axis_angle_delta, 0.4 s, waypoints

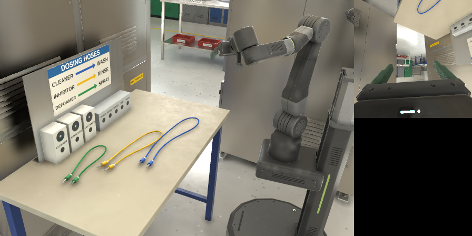R 376 92 1241, 42 -72 -55, 86 52 -3, 110. Base. Camera 127 1501 1693, 27 -84 -48, -94 -33 3

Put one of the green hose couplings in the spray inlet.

position: 0.1 0.0 0.0
base: 2.5 12.2 -6.6
